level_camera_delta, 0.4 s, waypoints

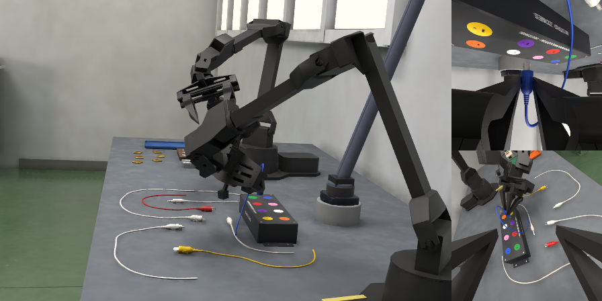R -20 183 1376, 16 56 -81, -93 36 7, 66. L 88 297 1197, 63 47 61, -66 -8 75, 13. Camera 1245, 1 19 98, 100 -6 0

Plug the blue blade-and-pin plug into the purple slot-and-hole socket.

R500500500500500500500 L505514506496506498490
